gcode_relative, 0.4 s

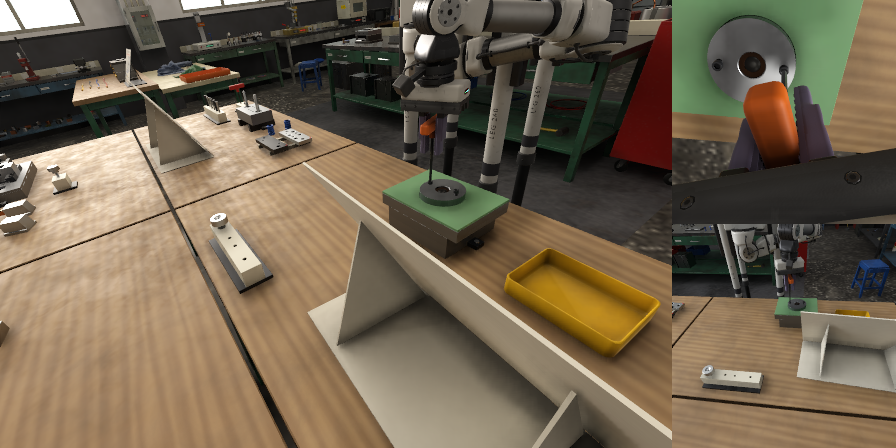R 524 219 175, 0 0 -100, 21 -98 -1, 17. Base. Camera 1045 574 429, -49 -66 -56, -75 65 -11

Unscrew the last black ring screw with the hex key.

G91 G1 X0.0 Y0.2 Z-6.0 A0.0 B0.0 C-7.3 S0.5
